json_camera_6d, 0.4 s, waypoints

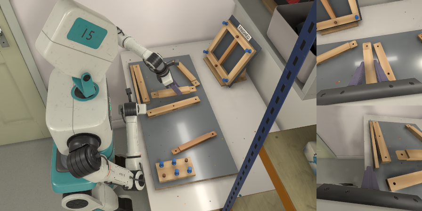R -124 18 1557, -2 0 100, 100 -2 2, 0. L 106 -81 1579, 48 49 73, 20 75 -63, 35. Base. Camera 1230, 0 -64 -77
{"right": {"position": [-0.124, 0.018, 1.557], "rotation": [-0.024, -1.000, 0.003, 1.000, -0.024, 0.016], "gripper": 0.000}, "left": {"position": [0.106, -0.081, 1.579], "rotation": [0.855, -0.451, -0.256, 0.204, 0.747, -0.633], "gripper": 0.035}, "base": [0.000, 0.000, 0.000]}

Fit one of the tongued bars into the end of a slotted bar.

{"right": {"position": [-0.124, 0.019, 1.559], "rotation": [-0.023, -1.000, 0.003, 1.000, -0.023, 0.016], "gripper": 0.000}, "left": {"position": [0.102, -0.080, 1.591], "rotation": [0.857, -0.448, -0.254, 0.204, 0.748, -0.632], "gripper": 0.025}, "base": [0.000, 0.000, 0.000]}
